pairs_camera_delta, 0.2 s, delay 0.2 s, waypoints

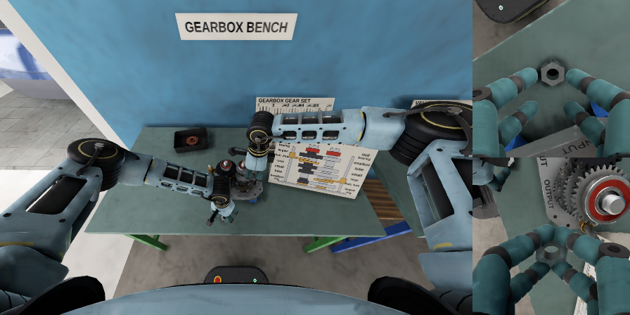R 64 62 575, 0 62 78, 16 -77 61, 0, tips 20 -3 130, 19 9 130, -19 7 130, -19 -9 130. L -50 236 663, 0 62 79, -86 -40 32, 25, tips 18 21 131, 19 -20 131, -19 -21 131, -19 21 131. Base. Head 0 52. Camera 729, 0 -62 -78

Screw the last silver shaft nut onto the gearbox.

R: position x=-15 y=-33 z=+7 rotation rx=+0.0 ry=-12.8 rz=-16.5 thumb thumb_x=-2 thumb_y=+10 thumb_z=-6 index index_x=+0 index_y=-19 index_z=-10 middle middle_x=+0 middle_y=-20 middle_z=-11 ring ring_x=+0 ring_y=+19 ring_z=-10 | L: position x=+0 y=+0 z=-1 rotation rx=+0.1 ry=+0.1 rz=+0.0 grip=+1 thumb thumb_x=+0 thumb_y=+0 thumb_z=+0 index index_x=+0 index_y=+0 index_z=+0 middle middle_x=+0 middle_y=+0 middle_z=+0 ring ring_x=+0 ring_y=+0 ring_z=+0 | base forward=+0 left=+0 turn_left=+0.0 | head pan=+0.0 tilt=-0.5
